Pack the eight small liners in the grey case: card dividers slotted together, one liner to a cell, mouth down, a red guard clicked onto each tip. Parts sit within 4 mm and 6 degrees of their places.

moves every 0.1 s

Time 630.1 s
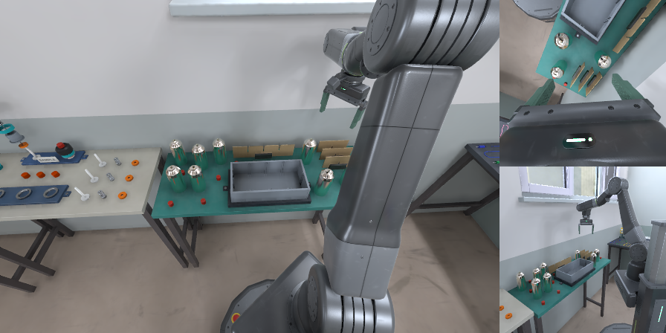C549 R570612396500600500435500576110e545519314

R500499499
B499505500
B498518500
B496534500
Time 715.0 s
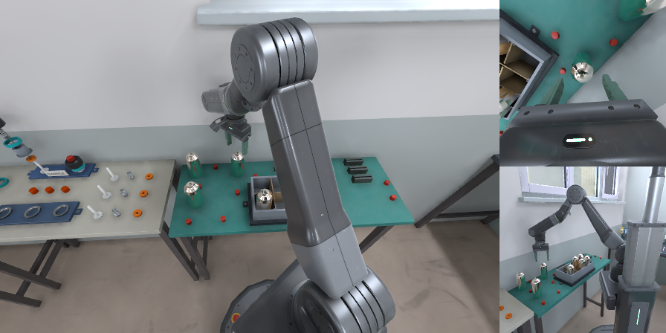C549 R484649398500600500425500567074e505534326

R501510498
R502521498
R502530499
R501533499
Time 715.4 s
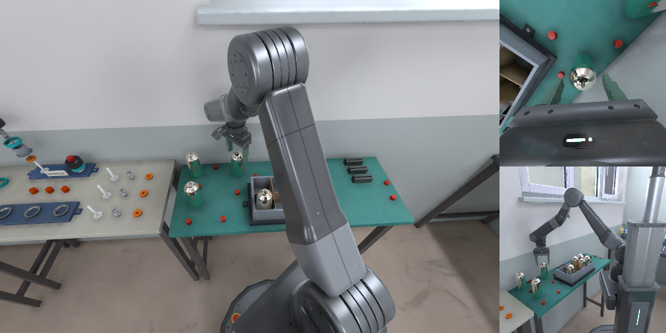C549 R484659397500600500425500567074e503538330

R501527499
R501518499
R501508499
hold
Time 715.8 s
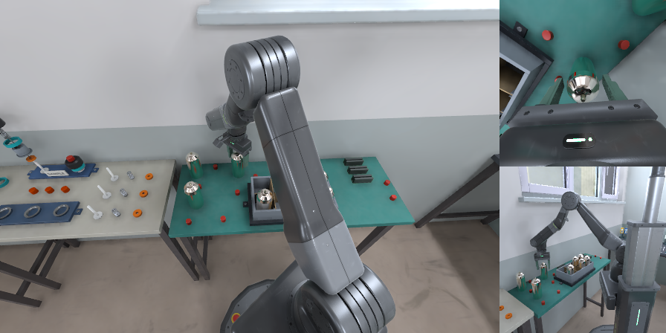C549 R484666397500600500425500567074e501542333

hold
R500499499500500500476
hold
hold
R501500500
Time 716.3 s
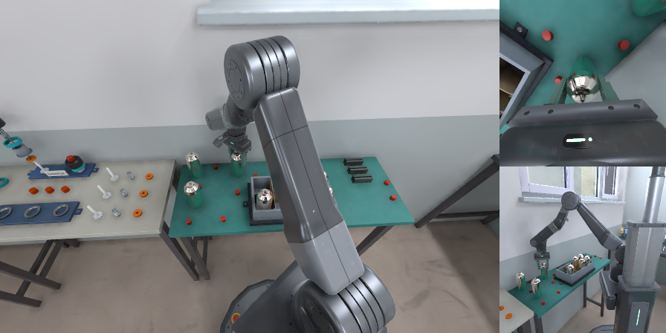C549 R484666397500600500425500567055e501542333

hold
hold
R503492498501500500494
R506477496
R511462492
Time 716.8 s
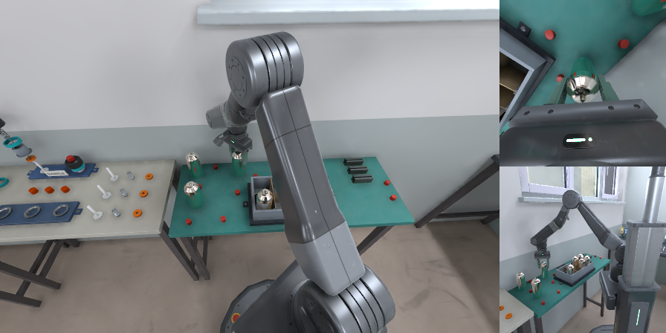C549 R485662396500600500425500567055e503539330

R518455487
R527460481
R536472475
R542485471
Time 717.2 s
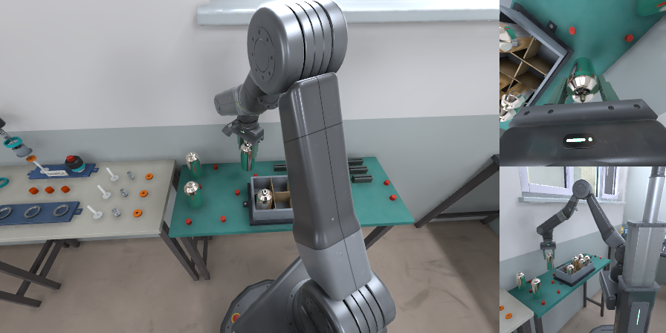C549 R494646390500600501425499567055e512527319

R544493469
R545498468
R545499468
R541499471
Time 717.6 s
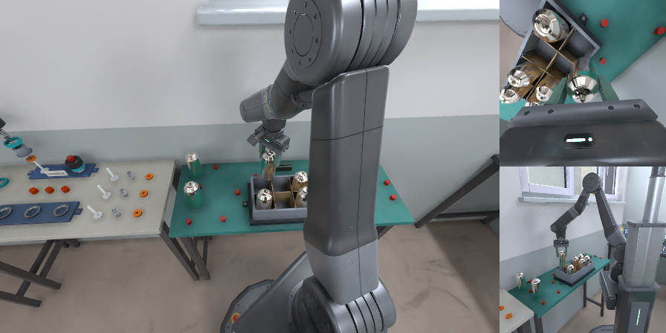C549 R516644375499600501425499567055e523519310

R534499476
R523500484
R510499493
hold
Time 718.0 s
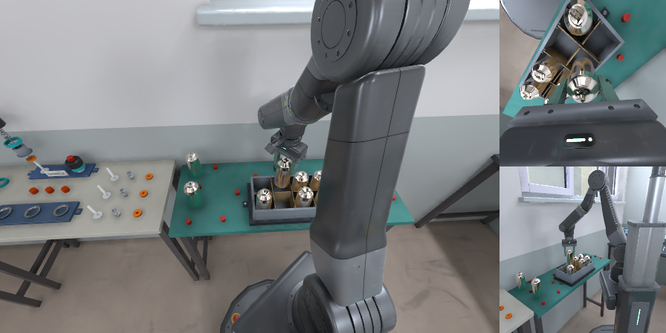C549 R526644368500600500425499567055e527516306

hold
R500515499
R499531499
R499540500
